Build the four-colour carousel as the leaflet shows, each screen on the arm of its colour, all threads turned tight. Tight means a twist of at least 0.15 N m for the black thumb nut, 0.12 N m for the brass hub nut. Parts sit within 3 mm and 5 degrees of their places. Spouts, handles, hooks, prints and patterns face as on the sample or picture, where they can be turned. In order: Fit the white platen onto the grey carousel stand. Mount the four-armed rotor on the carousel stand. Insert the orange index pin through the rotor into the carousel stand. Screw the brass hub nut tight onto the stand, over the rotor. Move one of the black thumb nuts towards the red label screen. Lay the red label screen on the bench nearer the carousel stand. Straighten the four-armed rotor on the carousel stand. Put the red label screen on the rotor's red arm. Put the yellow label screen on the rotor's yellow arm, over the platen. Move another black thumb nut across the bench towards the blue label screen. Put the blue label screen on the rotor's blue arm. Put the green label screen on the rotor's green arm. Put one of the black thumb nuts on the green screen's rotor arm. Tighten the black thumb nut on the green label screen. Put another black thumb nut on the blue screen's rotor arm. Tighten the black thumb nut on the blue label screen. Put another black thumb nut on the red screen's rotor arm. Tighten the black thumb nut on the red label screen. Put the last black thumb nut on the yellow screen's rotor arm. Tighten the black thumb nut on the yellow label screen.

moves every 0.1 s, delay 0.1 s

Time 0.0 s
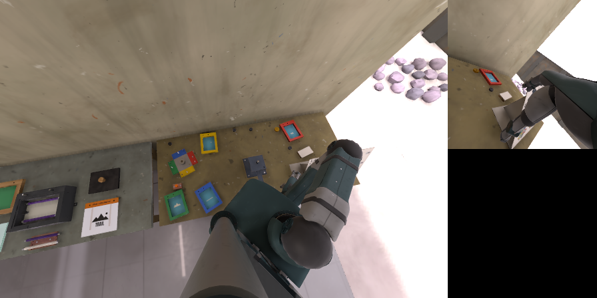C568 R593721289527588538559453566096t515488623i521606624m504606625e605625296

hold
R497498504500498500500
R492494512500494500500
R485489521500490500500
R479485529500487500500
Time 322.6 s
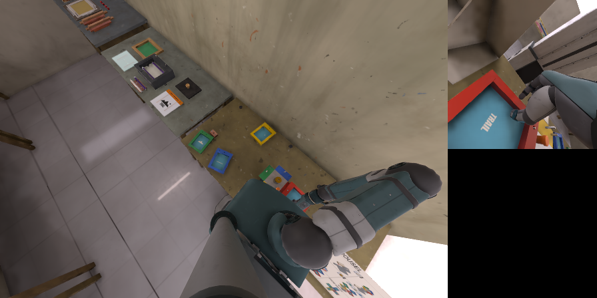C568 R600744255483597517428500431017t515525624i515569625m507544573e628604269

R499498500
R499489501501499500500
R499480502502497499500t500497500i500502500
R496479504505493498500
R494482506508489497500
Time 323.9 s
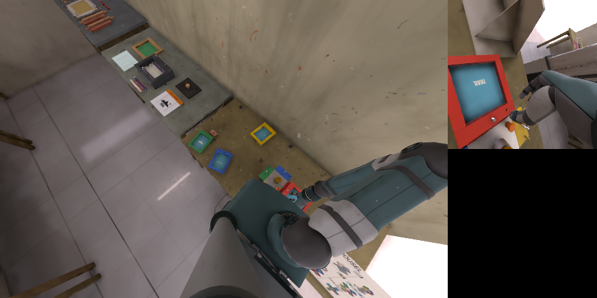C568 R595729264483591538466531411020t515522624i515571626m507544574e619584276

R499492513509484495500
R500493514508484495500
R501494515508484495500
R500495516508483495500
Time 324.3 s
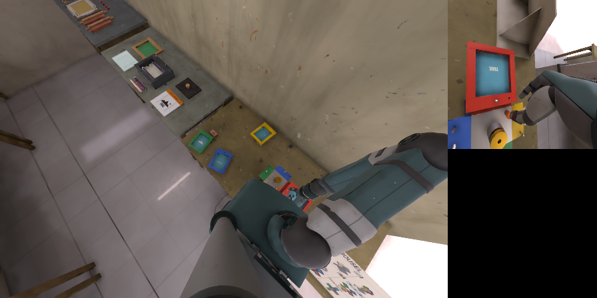C568 R594726271479587545490544411020t515522624i515571626m507544574e614579280

R501496517507483495500
R501497518507484495500
R502498519507484495500
R502499520507483495500
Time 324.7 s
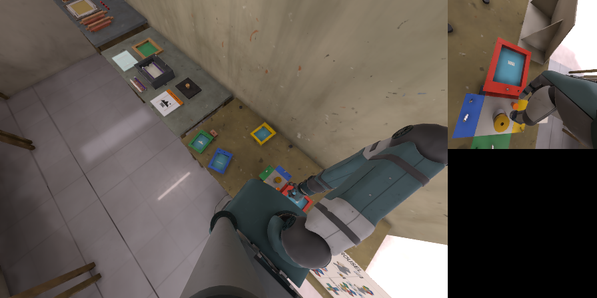C568 R594724278474583549516554417020t515522624i515571626m507544574e609577284

R502500522507483495500
R502500523507483494500
R501500523507483494500
R499500523506483494500
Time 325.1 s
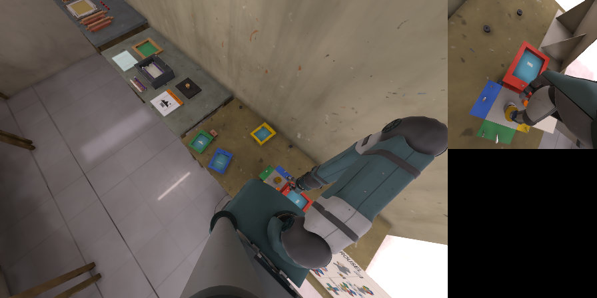C568 R595724288467580550540559430020t515522624i515571626m507544574e605577288

R498500523506483494500
R498500524506483494500
R497500525506483494500
R496500525506483494500
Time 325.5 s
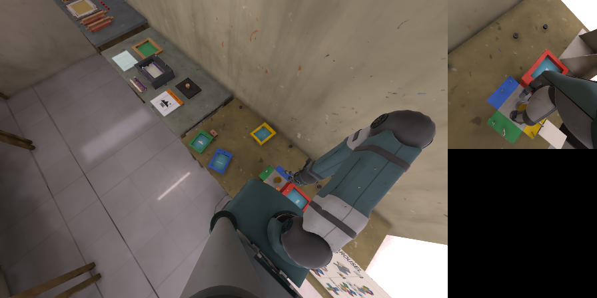C568 R594724298461579548561561449020t515522624i515571626m507544574e600577293

R495500525506484494500
R494501526506484494500
R493502526506483493500
R493504527506483493500
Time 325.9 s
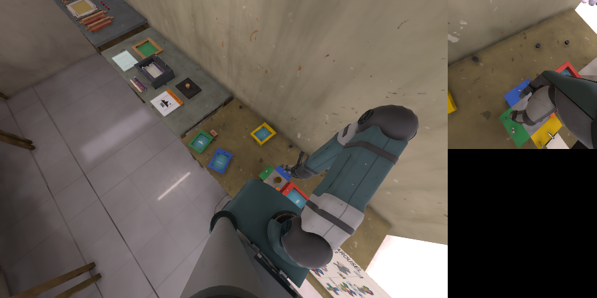C568 R592724309457579544577558471020t515522624i515571626m507544574e595579297

R492506529505483493500
R491508530505483493500
R491510532506484493500
R491511533506484493500
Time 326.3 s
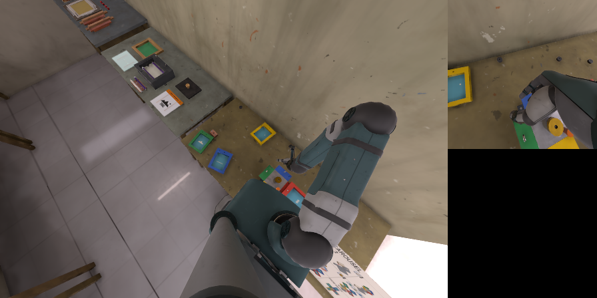C568 R588727321454580539586550497020t515522624i515571626m507544574e589583303

R490513534506484493500
R489514534506484492500
R488516535506484492500
R487518535506484492500
